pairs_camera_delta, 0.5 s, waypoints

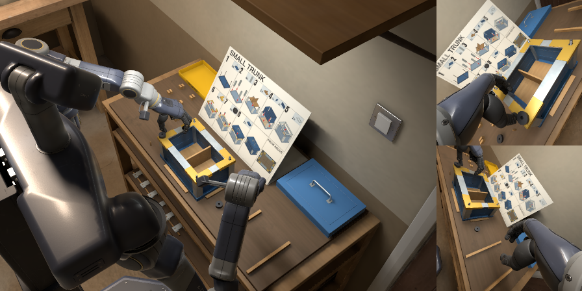R 67 148 1196, 0 65 76, 25 -74 63, 34, tips 15 22 124, 23 71 126, 7 72 125, -10 40 66, -21 39 59. L -150 -54 1471, 0 65 76, -99 12 -11, 51, tips 10 -14 124, 24 -80 125, 6 -80 125, -10 -40 66, -22 -39 60. Base. Camera 1222, 0 -65 -76

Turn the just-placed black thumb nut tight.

R: position x=-1 y=+1 z=+0 rotation rx=-0.1 ry=-0.4 rz=-0.4 grip=+1 thumb thumb_x=+0 thumb_y=+0 thumb_z=+1 ring ring_x=+0 ring_y=+0 ring_z=-1 little little_x=-1 little_y=+0 little_z=-1 | L: position x=+1 y=+18 z=-16 rotation rx=+0.0 ry=+0.5 rz=+0.1 thumb thumb_x=+6 thumb_y=+1 thumb_z=+1 index index_x=+0 index_y=+0 index_z=+0 middle middle_x=+0 middle_y=+0 middle_z=+0 ring ring_x=+0 ring_y=+0 ring_z=+0 little little_x=+1 little_y=+0 little_z=-1 | base forward=+0 left=+0 turn_left=+0.0
